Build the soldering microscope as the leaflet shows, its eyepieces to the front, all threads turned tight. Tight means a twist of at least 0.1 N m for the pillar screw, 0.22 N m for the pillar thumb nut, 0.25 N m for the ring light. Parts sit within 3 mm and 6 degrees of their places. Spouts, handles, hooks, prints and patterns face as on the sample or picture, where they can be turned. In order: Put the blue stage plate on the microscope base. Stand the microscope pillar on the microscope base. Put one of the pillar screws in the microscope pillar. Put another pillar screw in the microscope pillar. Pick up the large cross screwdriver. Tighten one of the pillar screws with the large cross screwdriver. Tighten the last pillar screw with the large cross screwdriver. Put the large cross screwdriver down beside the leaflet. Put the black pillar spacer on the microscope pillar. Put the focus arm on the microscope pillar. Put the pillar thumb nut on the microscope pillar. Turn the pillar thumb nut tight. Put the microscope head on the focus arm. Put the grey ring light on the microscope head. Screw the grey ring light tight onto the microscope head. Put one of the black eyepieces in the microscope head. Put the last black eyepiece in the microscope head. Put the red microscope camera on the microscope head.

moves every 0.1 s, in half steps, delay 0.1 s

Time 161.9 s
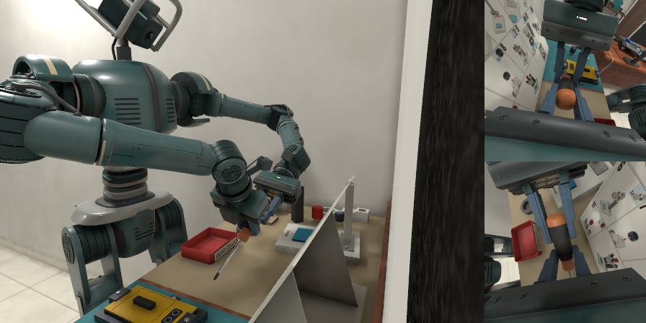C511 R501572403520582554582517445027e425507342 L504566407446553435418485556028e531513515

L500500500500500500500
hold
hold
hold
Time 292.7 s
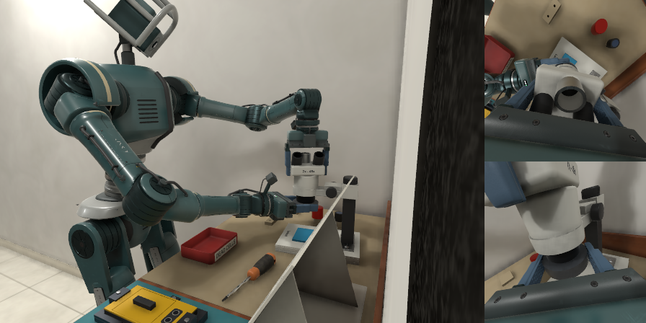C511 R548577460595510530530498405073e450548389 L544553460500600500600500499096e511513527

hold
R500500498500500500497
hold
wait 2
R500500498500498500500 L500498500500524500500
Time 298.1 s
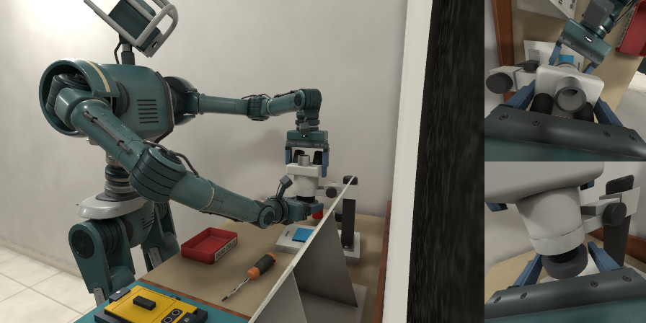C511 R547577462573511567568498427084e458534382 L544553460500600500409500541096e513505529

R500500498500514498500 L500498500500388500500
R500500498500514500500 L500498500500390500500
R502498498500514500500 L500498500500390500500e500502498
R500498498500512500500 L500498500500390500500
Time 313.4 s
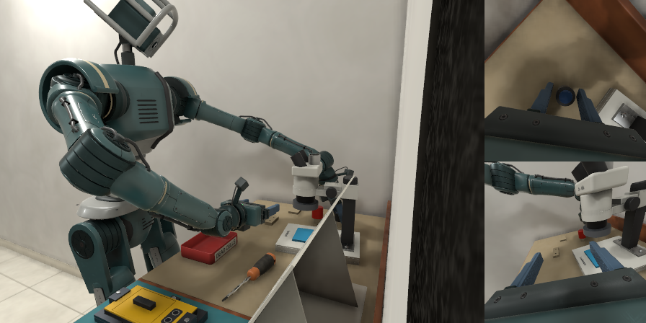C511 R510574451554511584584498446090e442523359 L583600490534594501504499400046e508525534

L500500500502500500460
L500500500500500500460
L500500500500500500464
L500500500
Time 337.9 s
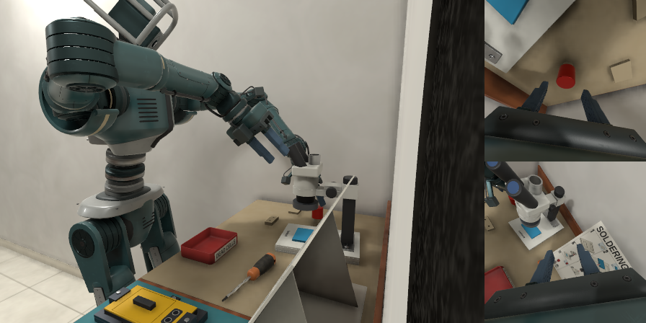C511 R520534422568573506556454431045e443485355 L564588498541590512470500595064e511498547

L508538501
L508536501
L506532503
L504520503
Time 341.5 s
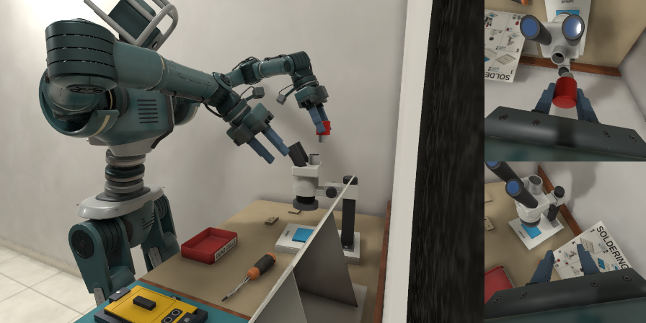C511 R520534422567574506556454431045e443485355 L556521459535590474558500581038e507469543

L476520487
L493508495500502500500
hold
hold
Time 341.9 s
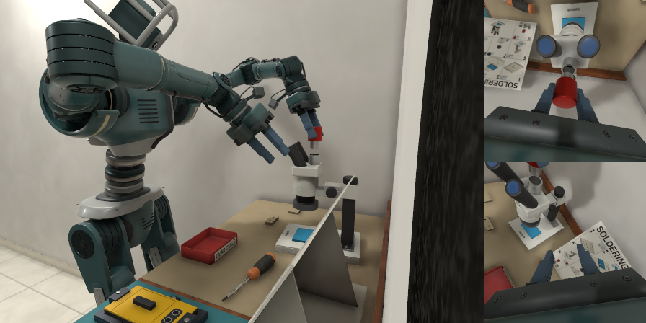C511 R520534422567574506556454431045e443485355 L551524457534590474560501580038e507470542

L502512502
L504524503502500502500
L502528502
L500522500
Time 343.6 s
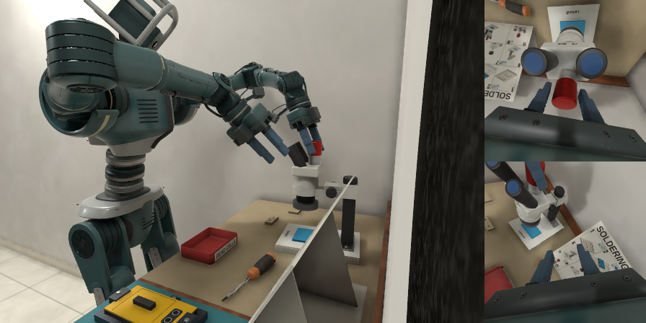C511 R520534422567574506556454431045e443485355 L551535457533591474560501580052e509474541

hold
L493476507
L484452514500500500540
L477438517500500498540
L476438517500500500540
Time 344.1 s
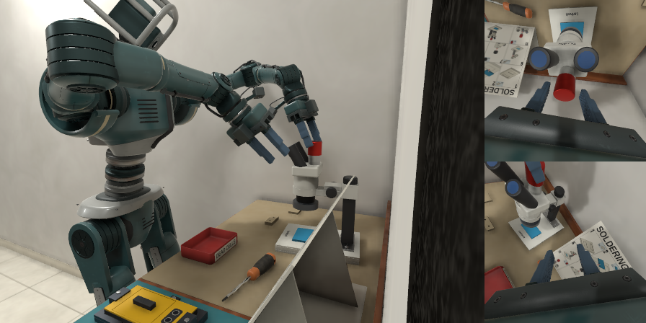C511 R520534422568573506556454431045e443485355 L549529459533591474560501580061e508472543

L478442515500500500540e483470518
L482454512500500500535
L491470509
hold
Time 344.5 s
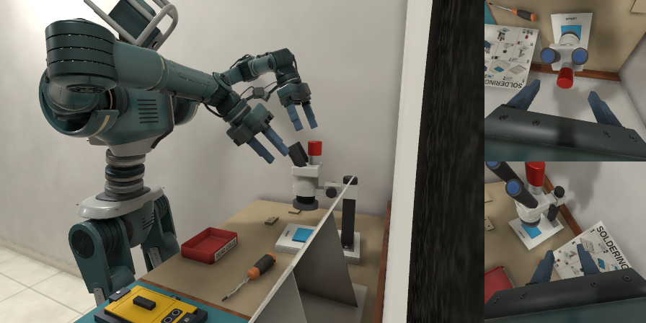C511 R520534422568573506556454431045e443485355 L545517462534590474560501580097e505466548

L500500500
hold
hold
hold
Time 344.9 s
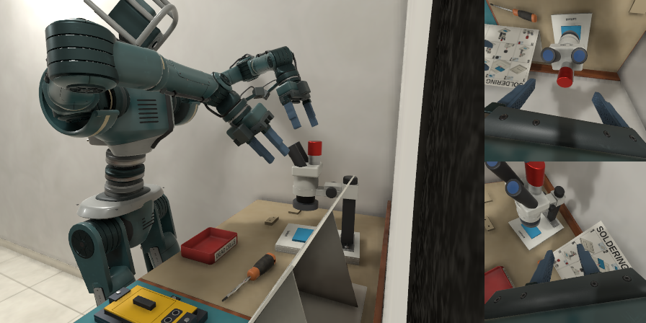C511 R520534422568573506556454431045e443485355 L545517462534591474560501580109e504466548

hold
hold
hold
hold
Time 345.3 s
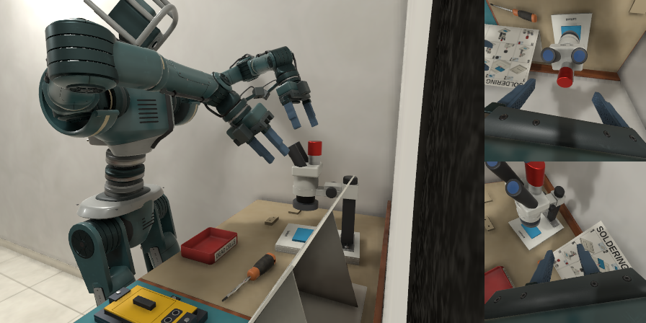C511 R520534422568573506556454431045e443485355 L545517462534591474560501580109e504466548

hold
hold
hold
hold
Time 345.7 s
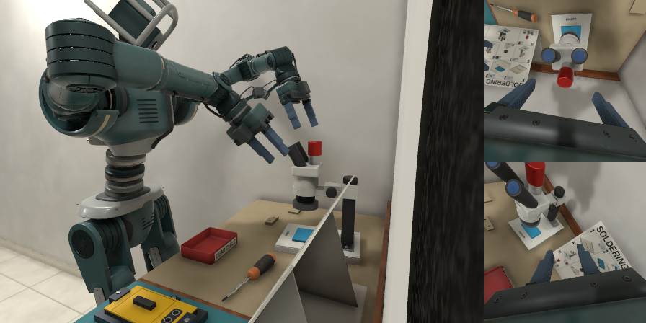C511 R520534422568573506556454431045e443485355 L545517462534591474560501580109e504466548

done
